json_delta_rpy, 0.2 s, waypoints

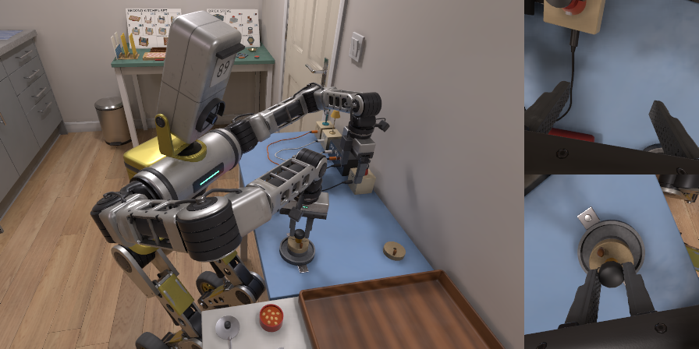R 355 60 78, -1 0 -100, -91 -42 0, 27. L 385 325 134, 0 0 -100, 69 -72 0, 90. Base. Camera 568 -480 663, -43 69 -58, 84 54 3

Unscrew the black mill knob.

{"right": {"position": {"x": 0.9, "y": -1.0, "z": 0.0}, "rotation": {"roll": -0.1, "pitch": -0.5, "yaw": 28.0}, "grip": 0.19}, "left": {"position": {"x": 0.1, "y": -0.4, "z": 0.0}}}
